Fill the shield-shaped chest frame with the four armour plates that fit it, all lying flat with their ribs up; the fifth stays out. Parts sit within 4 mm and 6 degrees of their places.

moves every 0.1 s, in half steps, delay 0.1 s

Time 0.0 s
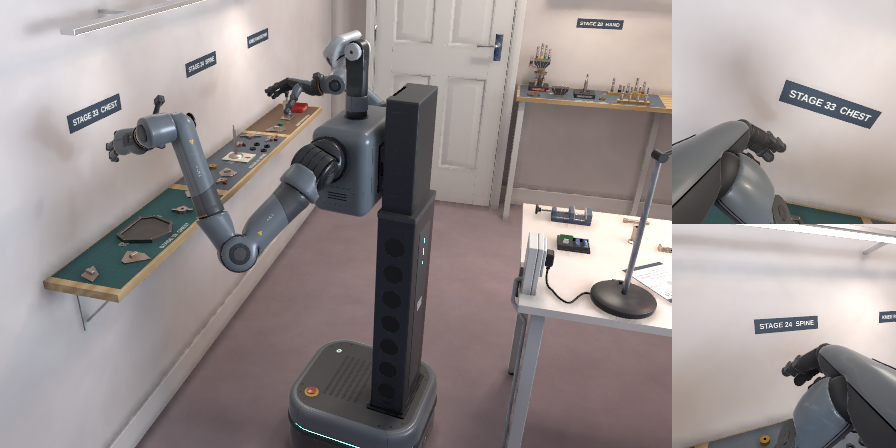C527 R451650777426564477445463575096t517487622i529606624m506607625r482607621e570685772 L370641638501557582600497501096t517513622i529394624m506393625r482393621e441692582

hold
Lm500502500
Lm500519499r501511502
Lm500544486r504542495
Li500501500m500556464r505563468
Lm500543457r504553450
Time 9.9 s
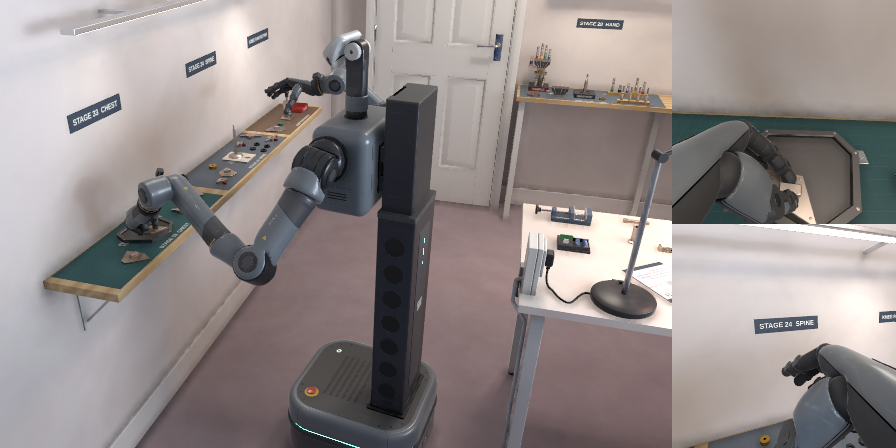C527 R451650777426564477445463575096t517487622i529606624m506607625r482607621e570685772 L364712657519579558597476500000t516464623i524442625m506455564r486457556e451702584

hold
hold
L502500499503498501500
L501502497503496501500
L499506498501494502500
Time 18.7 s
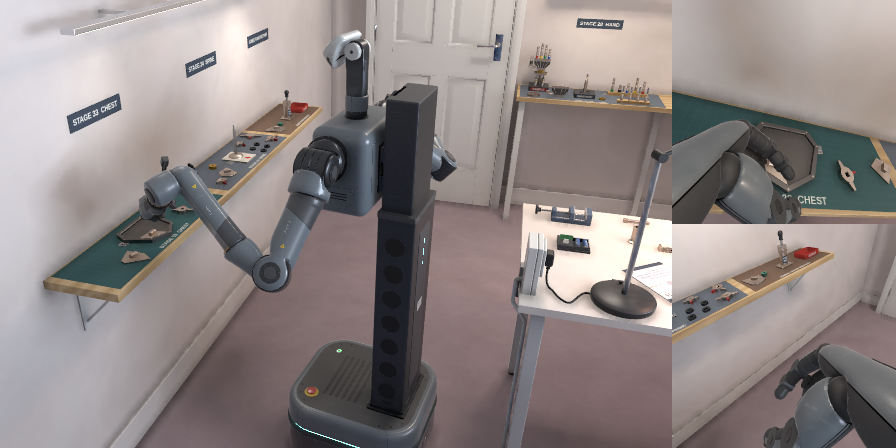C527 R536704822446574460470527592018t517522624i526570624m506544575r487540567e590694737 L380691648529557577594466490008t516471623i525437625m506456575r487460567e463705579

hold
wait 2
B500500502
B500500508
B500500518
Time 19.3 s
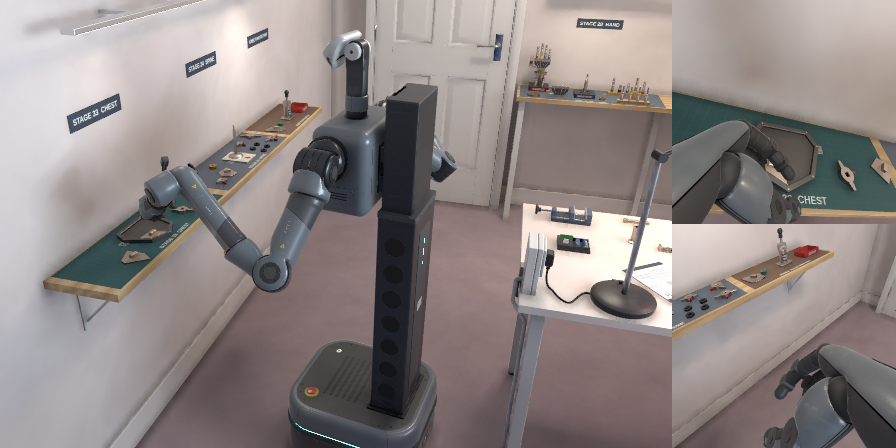C527 R536705822446574460470527592018t517522624i526570624m506544575r487540567e590694737 L380691648529557577594466490008t516471623i525437625m506456575r487460567e463705579

B500500529
R497500499 L498500496 B500500538
L500500496 B500500545
B500500552
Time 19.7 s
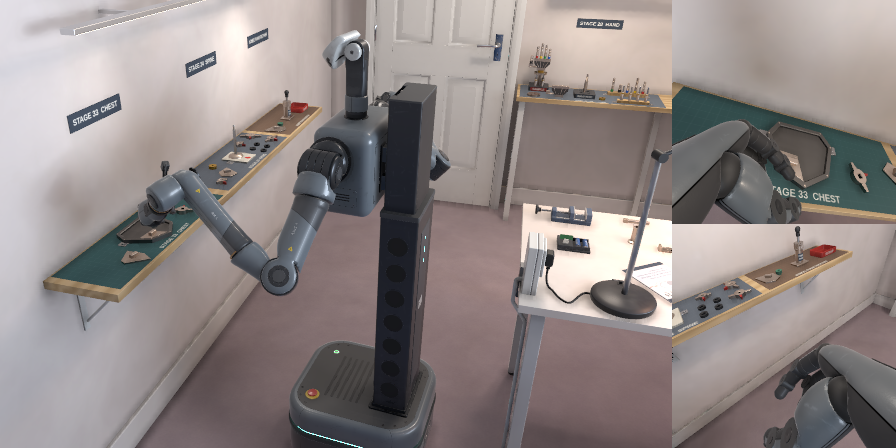C527 R520705822450574456462527588018t517522624i526570624m506544575r487540567e581694743 L382691634522557579594466498008t516471623i525437625m506456575r487460567e472705572

B500500559
R498500501 B500500565
B500500571
L499500498 B500500575
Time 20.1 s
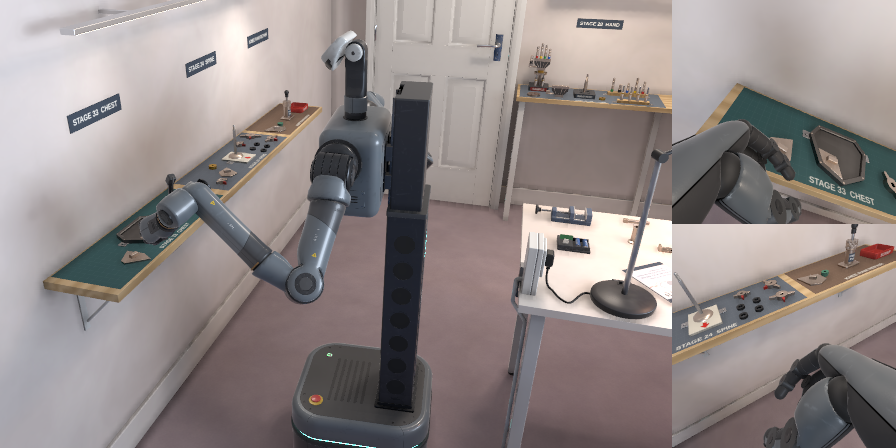C527 R495705819457574448449527581018t517522624i526570624m506544575r487540567e569694750 L389691611509557582593466513008t516471623i525437625m506456575r487460567e485705565

R499498498 L501500497 B500500578
B500500581
B500500582
B500500583
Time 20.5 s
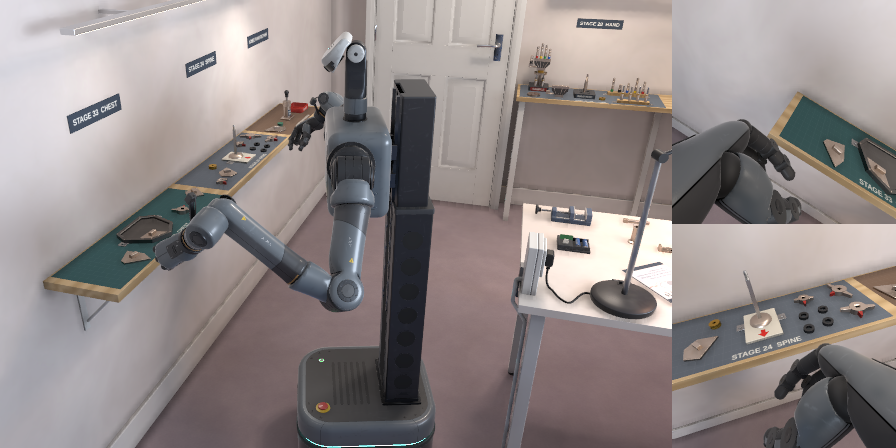C527 R460705807470574440431527567018t517522624i526570624m506544575r487540567e547694757 L404691580490557582588466534008t516471623i525437625m506456575r487460567e509705558

B500500582
B500500580
B500500577
B500500572
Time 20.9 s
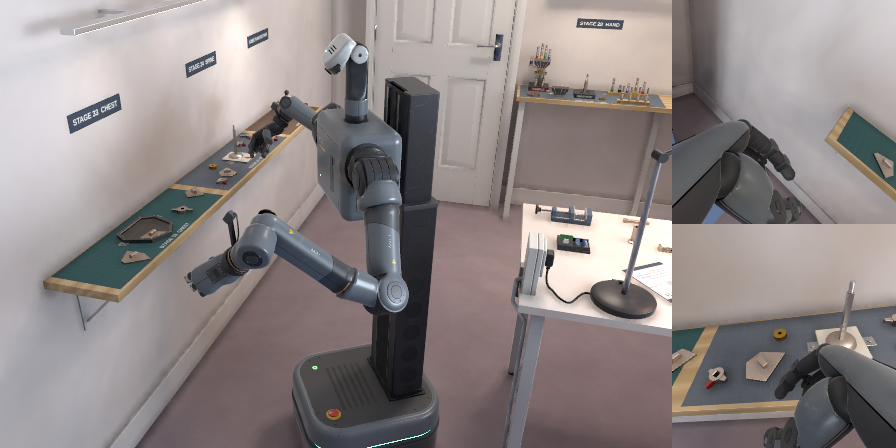C527 R426705786486574434417527548018t517522624i526570624m506544575r487540567e523694759 L428691553470557577577466555008t516471623i525437625m506456575r487460567e535705557

B500500568
B500500561
L498500501 B500500554
R501500502 B500500546
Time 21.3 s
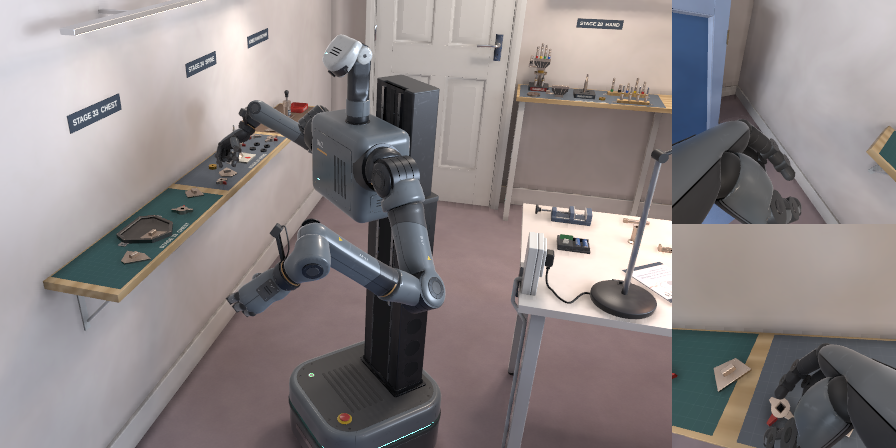C527 R401705760501574433408527528018t517522624i526570624m506544575r487540567e500694755 L455691533454557568562466571008t516471623i525437625m506456575r487460567e560705561

B500500539
B500500531
R501500502 B500500521
L498500501 B500500511
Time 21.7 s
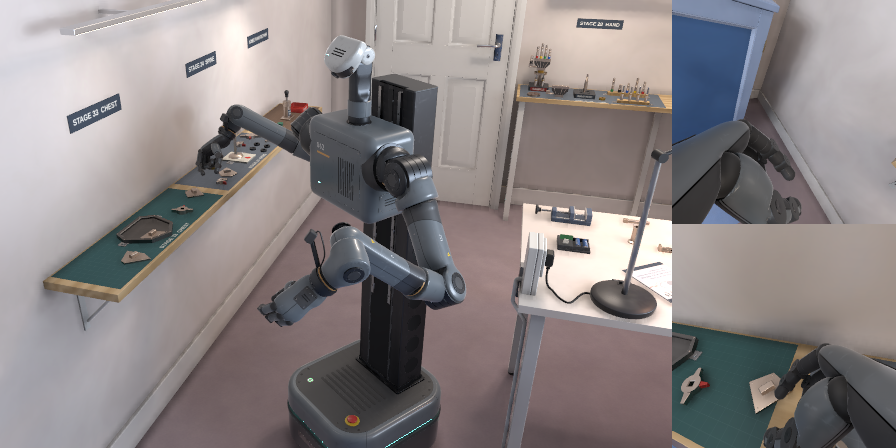C527 R391705747508574433406527519018t517522624i526570624m506544575r487540567e492694753 L468691526447557563555466577008t516471623i525437625m506456575r487460567e569705565

R502500504 L496500502
hold
hold
hold
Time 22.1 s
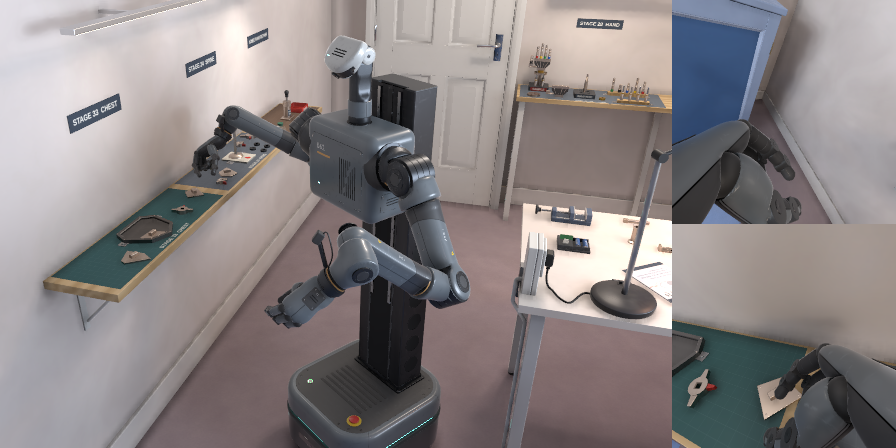C527 R390705744509574434405527517018t517522624i526570624m506544575r487540567e491694752 L471691525446557562553466578008t516471623i525437625m506456575r487460567e570705565

hold
R501496511503496501500
R501492524508494503500
R503488543513488505500
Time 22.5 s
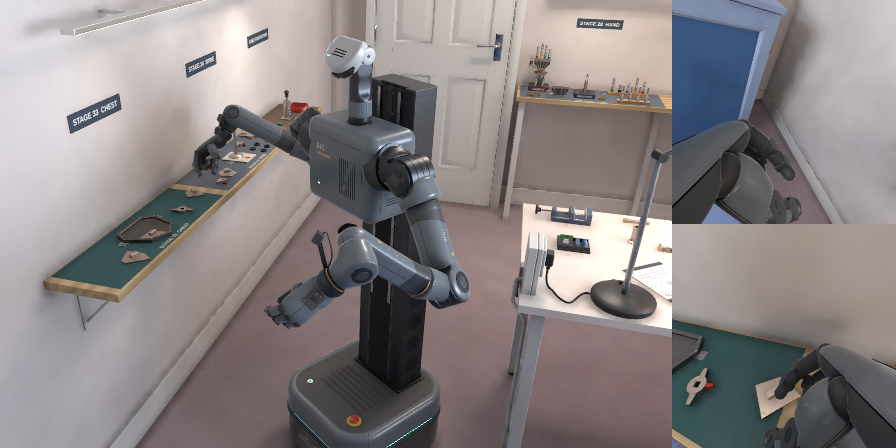C527 R390704746510575435405526516018t517522624i526570624m506544575r487540567e490694752 L470691525446557562553466578008t516471623i525437625m506456575r487460567e570705565

R505486560516482505500
R505484578520478508500
R506486589523476511500
R509490591524474513500
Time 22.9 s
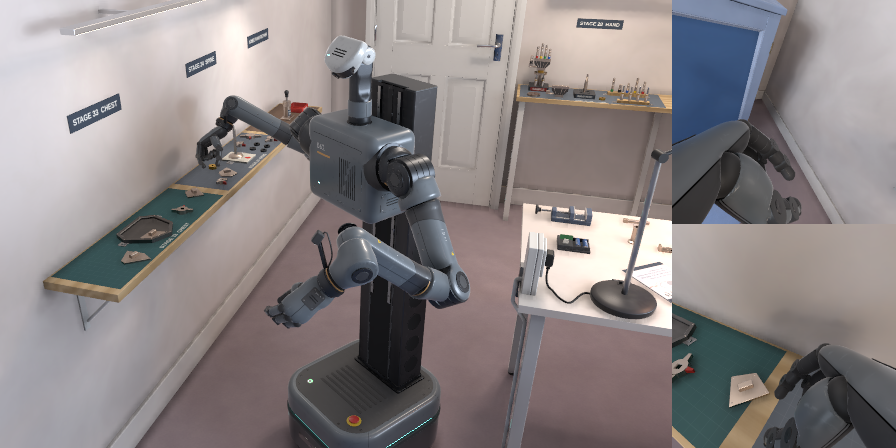C527 R391702761514584447402520506018t517522624i526570624m506544575r487540567e487689756 L470691525446557562553466578008t516471623i525437625m506456575r487460567e570705565

R508496590525474514500
R508502590525474514500
R508508590523474515500
R508512581520478514500
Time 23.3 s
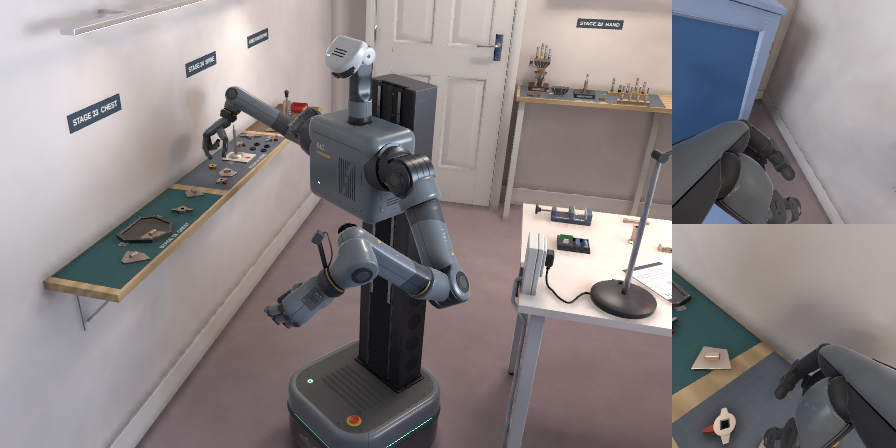C527 R393702781513593466401510489018t517522624i526570624m506544575r487540567e484683760 L470691525446557562553466578008t516471623i525437625m506456575r487460567e570705565

R506514566515482513500
R506512548512486510500
R503506530508490507500
R503502514
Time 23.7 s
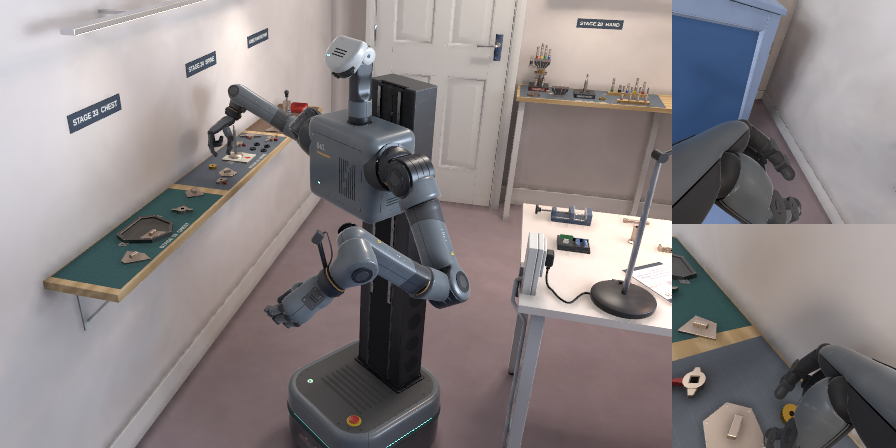C527 R395705795508597478403502476018t517522624i526570624m506544575r487540567e481679762 L470691525446557562553466578008t516471623i525437625m506456575r487460567e570705565

R500500504
R500500500502500499500
hold
hold
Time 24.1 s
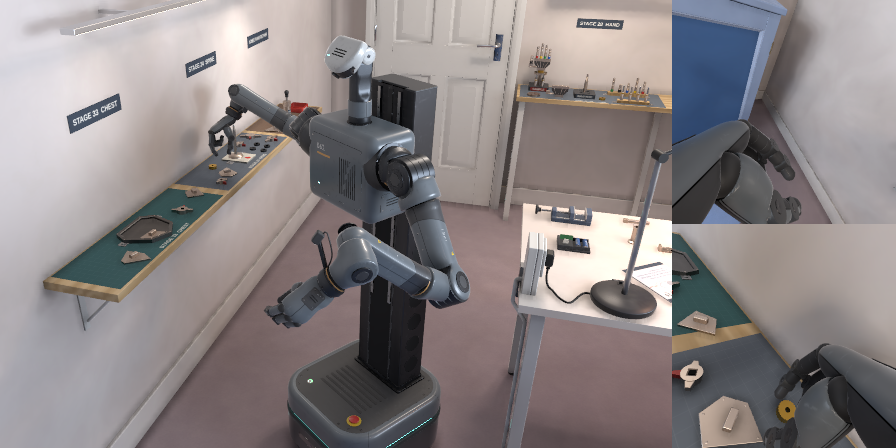C527 R395705796508597479403503476018t517522624i526570624m506544575r487540567e480679762 L470691525446557562553466578008t516471623i525437625m506456575r487460567e570705565

R502504495
R505510487
R511520477500502500500
R516526470500504500500
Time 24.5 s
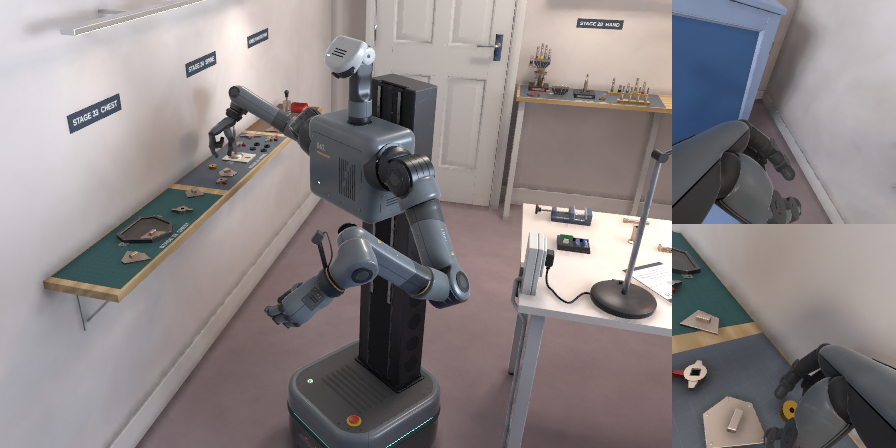C527 R395706794508597479403503476018t517522624i526570624m506544575r487540567e482680761 L470691525446557562553466578008t516471623i525437625m506456575r487460567e570705565

R520530468500504500500
R518530469500504500500
R512528479
R506526486
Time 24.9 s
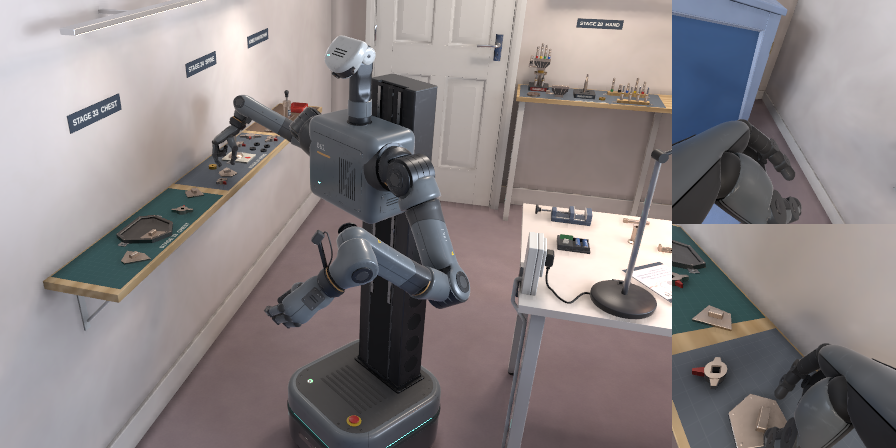C527 R399713787507598479402503479018t517522624i526570624m506544575r487540567e490687757 L471691525446557562553466578008t516471623i525437625m506456575r487460567e570705565

R503522492
R501518497
R502514499
R501508502
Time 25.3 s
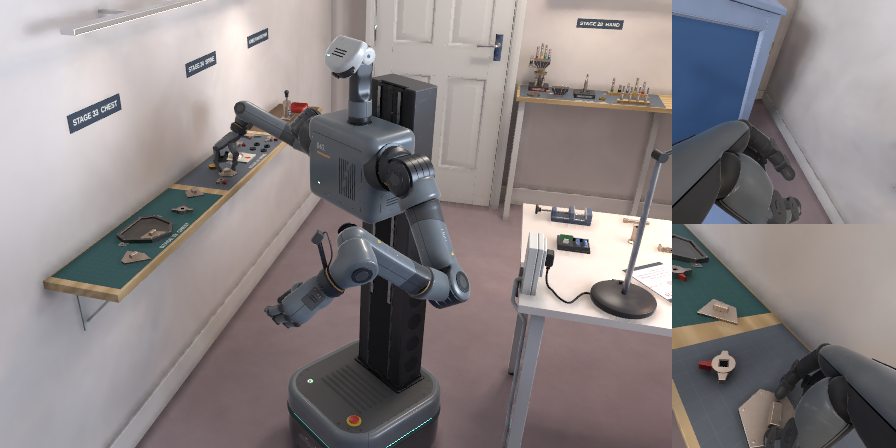C527 R399717786507598479402503479018t517522624i526570624m506544575r487540567e491689756 L470691525446557562553466578008t516471623i525437625m506456575r487460567e570705565

R501506502
Ri500500501
hold
Rt500506500i499497500
Rt500505500i499495500
Rt500505500
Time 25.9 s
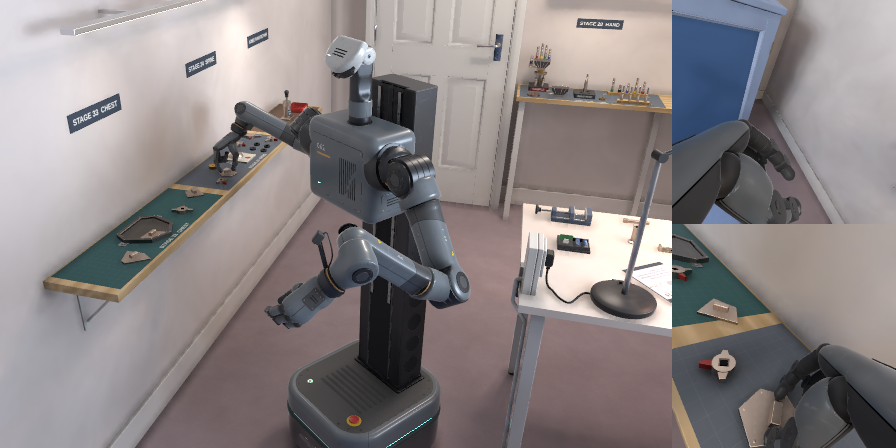C527 R399717786507598479402502479017t517523624i526569625m506544575r487540567e491689756 L471692525446557562553466578008t516471623i525437625m506456575r487460567e570705565

R500506500t500506500i499495500
Ri499495500
Rt500507500i500499500
Rt500508499
Rt500509499
Rt500510499
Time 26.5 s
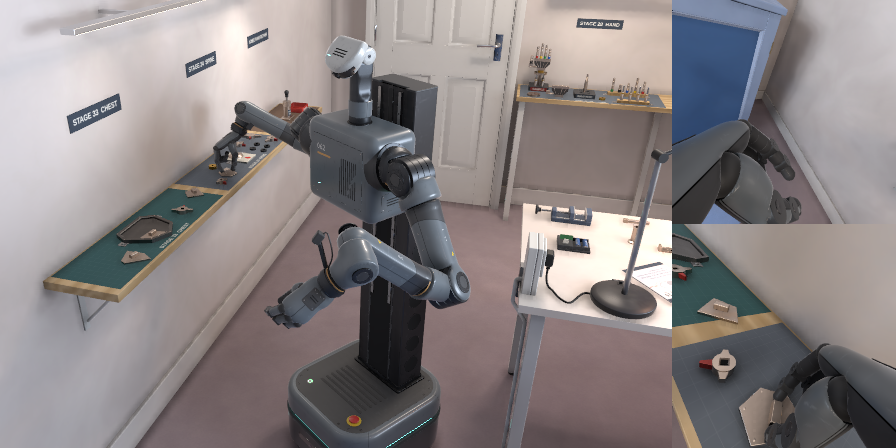C527 R400717786507598479402503479013t516526625i525567626m506544575r487540567e491689756 L471692525446557562553466578008t516471623i525437625m506456575r487460567e570705565

hold
Rt501504499i500496499
R497508499t501509497i499491497m500500499r500500499
Rt502514496i499486496m500500497r500500497
Rt502518494i499484495
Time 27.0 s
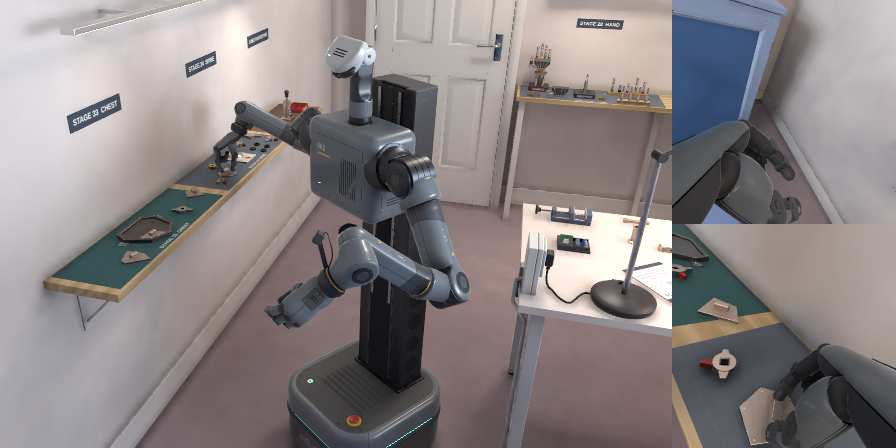C527 R400717786507598479402503479010t516528624i525566625m506544575r487540567e491689756 L471692525446557562553466578008t516471623i525437625m506456575r487460567e570705565

R499508498498500501500m500500497r500500497
R500508500t502518495m500500497r500500497
Rm500500497r500500497
Rm500500497r500500497
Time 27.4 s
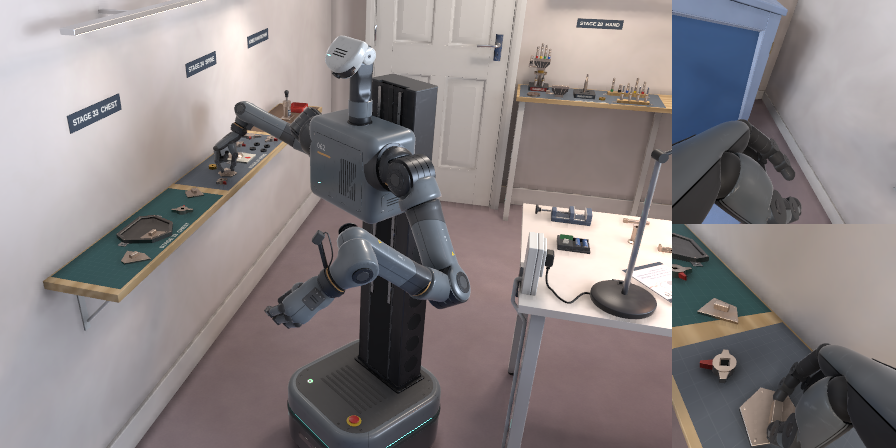C527 R400717786507598479402503479009t516529624i525565625m506544571r487540563e491689756 L471691525446557562553466578008t516471623i525437625m506456575r487460567e570705565

hold
R498504501m500500497r500501497
R498498501
R498486501500502500500
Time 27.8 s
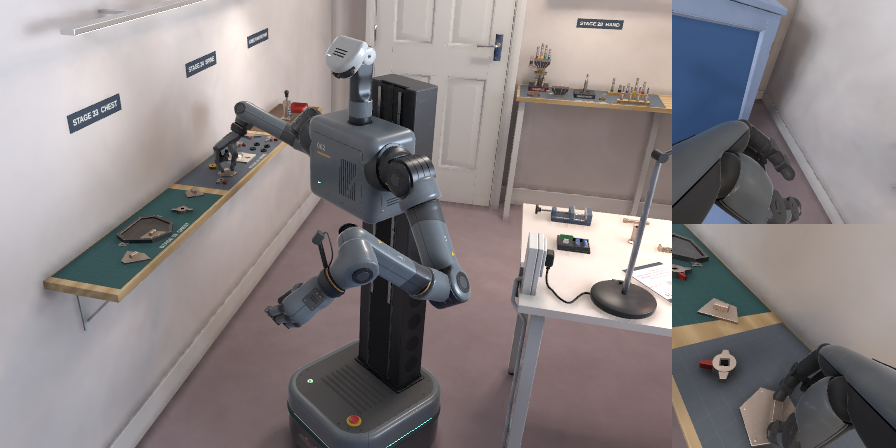C527 R400717786507597479402503479008t515530624i525565625m506544567r487541558e491689756 L471692525446557562553466578008t516471623i525437625m506456575r487460567e570705565

R499474498500504500500t503514496i499487496m500500497r500501498
R499466494500508500500t504510498i499491498
R497464490499516503500t504508498i499493498m500501498r500501499
R493470486499524503500t504510498i499490498r500501500
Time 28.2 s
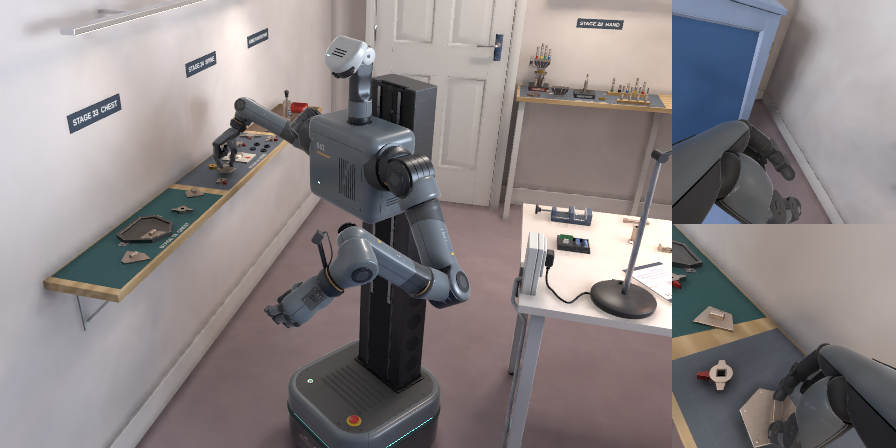C527 R399712785506597479401503484009t515530624i525566625m506544564r487542557e491688756 L471691525446557562553466578008t516471623i525437625m506456575r487460567e570705565

R491480482500530500500t503511497i499489497
R490486480500534500500t503513497i499487496
R492488479500536500500t503515496i499486495
R492490479500536500500t503516496i499485495
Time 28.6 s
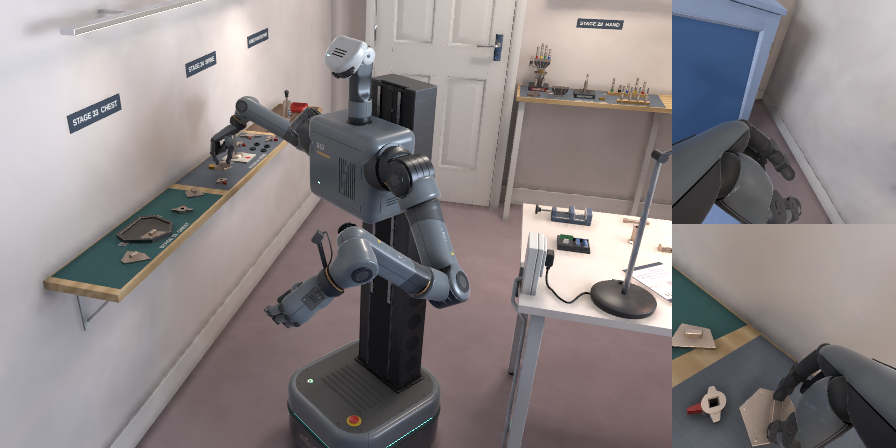C527 R397707781500597477401503511009t516529624i525565625m506545564r486543557e496691754 L470691525446557562553466578008t516471623i525437625m506456575r487460567e570705565

R492490479500536500500t503517495i499484495
R490492480500536500500m500500499
R490494480501536502500i499485495
R492496479501532502500
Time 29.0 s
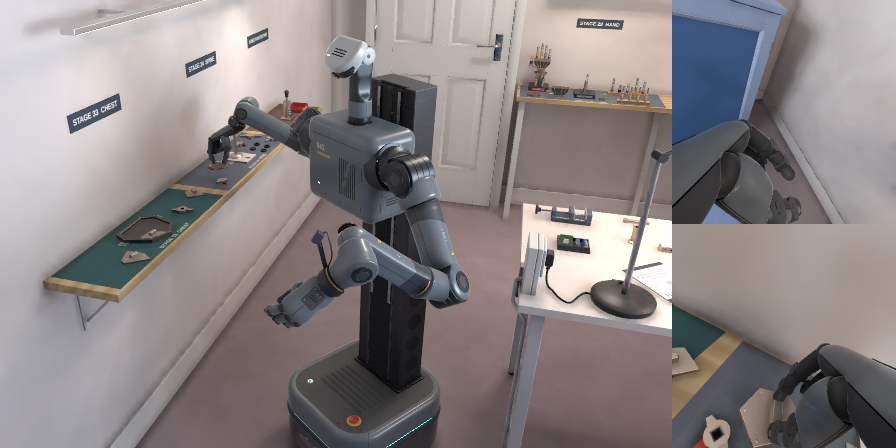C527 R395706777494597478407502538009t515530624i525565625m506545563r486543557e498694750 L470691525446557562553466578008t516471623i525437625m506456575r487460567e570705565

R493494481500528500500
R494496487500522500500
R496498493500516500500
R497500495500510500500
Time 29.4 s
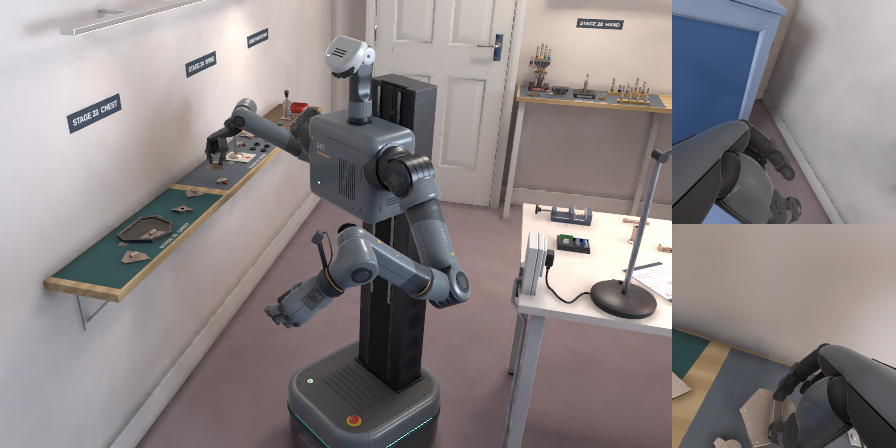C527 R393705774490597480415502553009t515530624i525565625m506545563r486543557e498696749 L470691525446557562553466578008t516471623i525437625m506456575r487460567e570705565

hold
hold
hold
R502496499e504492505 L500498500
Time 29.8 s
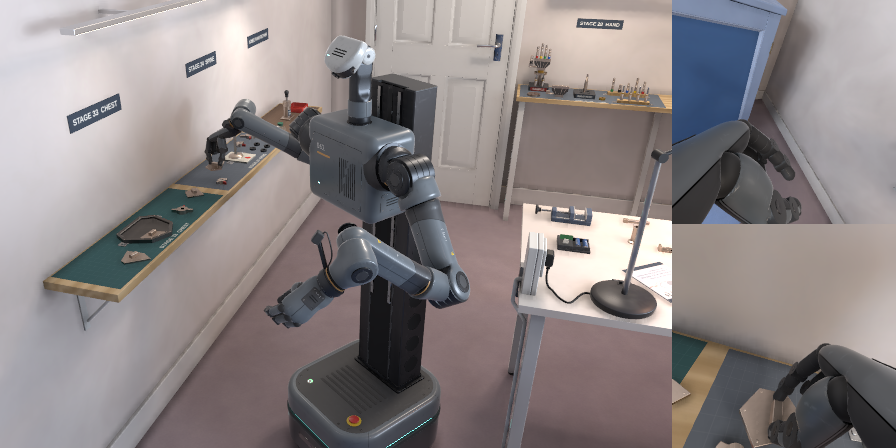C527 R393705774489597480416502555009t515530624i525565625m506545563r486543557e497696748 L470691525446557562553466578008t516471623i525437625m506456575r487460567e570705565

R502488499e504484505 L500490500e500490500
R500476500t505516495e501476502 L500478500e500478500
R500464500e498466501 L502466499e500466500
R500456500e498460501 L502456499e499460498
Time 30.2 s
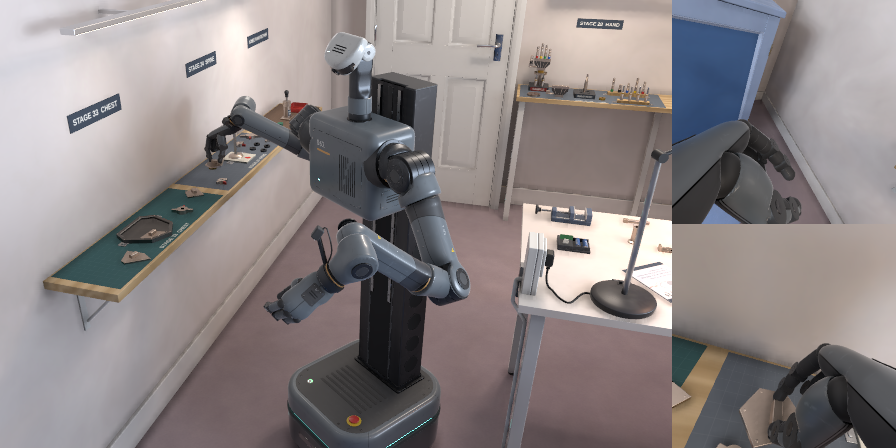C527 R393701773490597480416502555009t516530624i525566625m506545563r486543557e498691749 L470687525446557562553466578008t516471623i525437625m506456575r487460567e570701565

R500448500e497456504 L500448500e497456495
R500452500e499456503 L500454500e498458496
R501456502e500458500 L500460500e500458500
R503456501e500458500 L500458500e500458500
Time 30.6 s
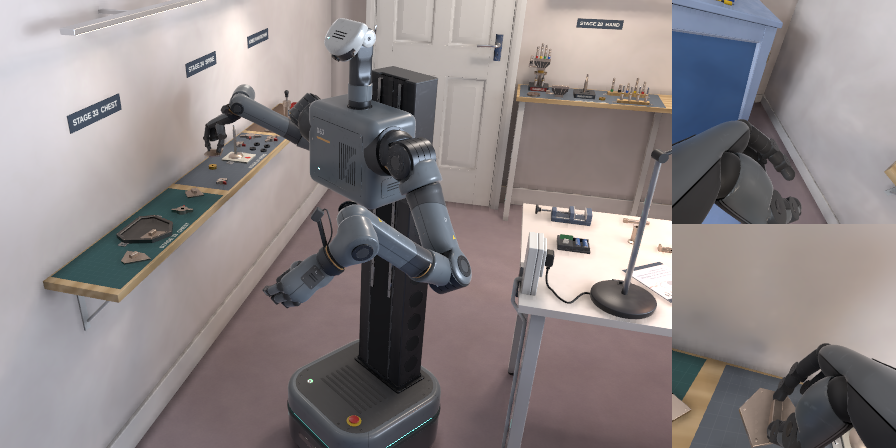C527 R393690774490597480416502555009t516530624i525566625m506545563r486543557e497682749 L470677525446557562553466578008t516471623i525437625m506456575r487460567e570692564

R502458499e500458500 L502458499e500458500
R500460500e500460500 L502460499e500460500
R500462500e500460500 L500464500e501460502
R500458500e500460500 L500460500e500460500
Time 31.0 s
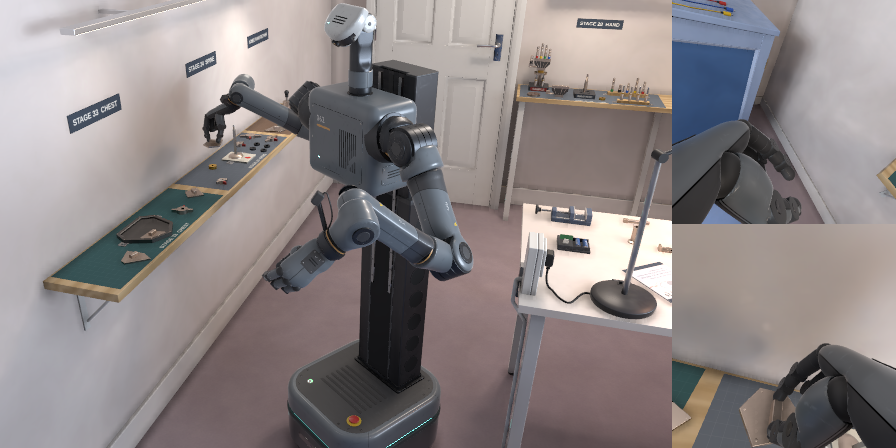C527 R393683774489597480416502555009t516530624i525566625m506545563r486543557e498675749 L471669525446557562553466578008t516471623i525437625m506456575r487460567e570685564

R500458500e500460500 L500458500e500460500
R500458500e498460501 L500458500e500460500
R502458499e500458500 L500460500e500458500
R502460499e500458500 L502462499e501458502
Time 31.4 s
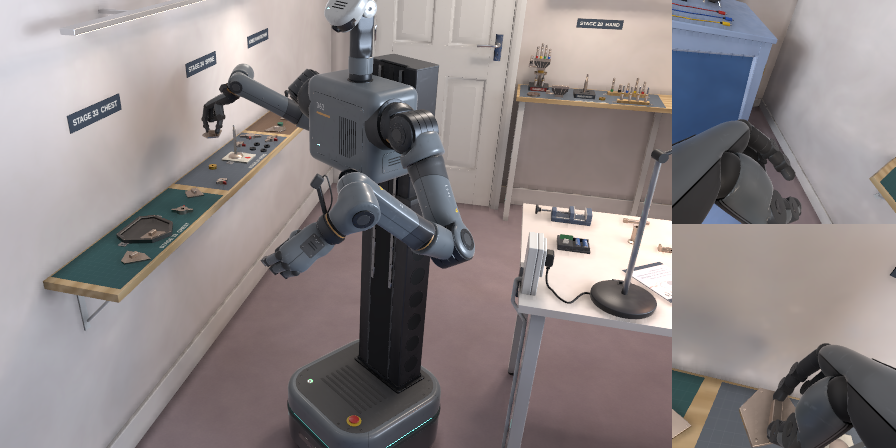C527 R393674774490597480416502555009t516530624i525566625m506545563r486543557e497667749 L470660525446557562553466578008t516471623i525437625m506456575r487460567e570676564

R500456500e500458500 L502460499e500458500
R500458500e498460501 L500460500e500460500
R500458500e500460500 L500460500e500460500
R500462500e502460499 L500462500e501460502
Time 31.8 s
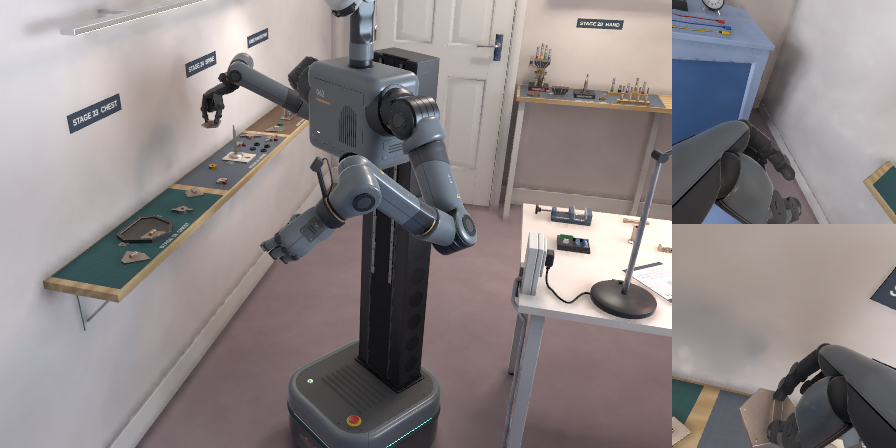C527 R393665774490597480416502555009t516530624i525566625m506545563r486543557e497658749 L470651525446557562553466578008t516471623i525437625m506456575r487460567e570667564

R500468500e503462496 L502470499e503462505
R502480499e503472496 L502480499e501472506
R502490499 L500492500e499488503
hold
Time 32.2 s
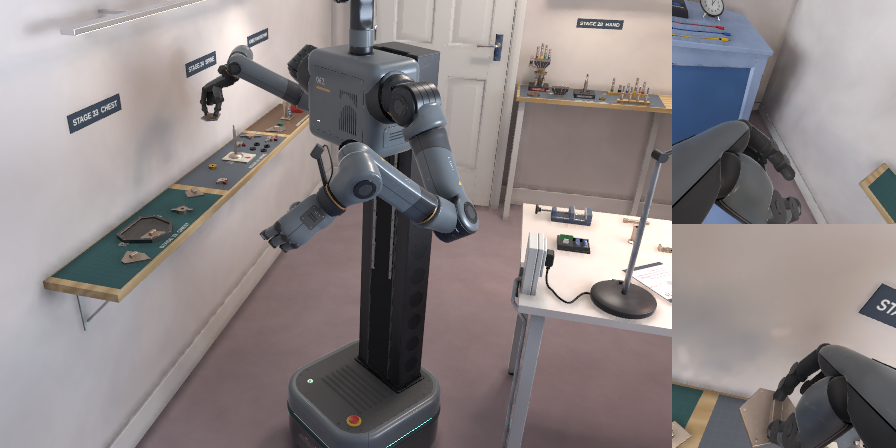C527 R393659774489597480416502555009t516530624i525566625m506545563r486543557e498650749 L471645525446557562553466578008t516471623i525437625m506456575r487460567e570659565

hold
hold
R500498500
B500500501
B497500507
